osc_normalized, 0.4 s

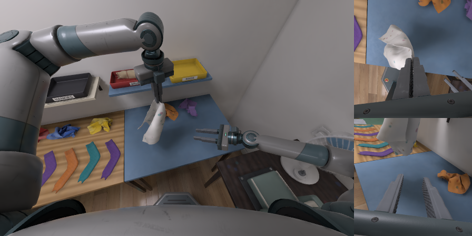R 472 -117 223, 32 89 -34, 94 -34 -1, 40. L 524 81 443, 7 5 -100, 52 -85 -1, 3. Base. Head 0 52. Camera 131 -4 807, 62 0 -79, 0 -100 0

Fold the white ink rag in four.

[0.002, 0.007, 0.000, 0.000, 0.000, 0.000, 0.38, 0.003, 0.008, -0.002, 0.000, 0.000, 0.000, 0.91, -0.001, -0.003, 0.001, 0.000, 0.000]
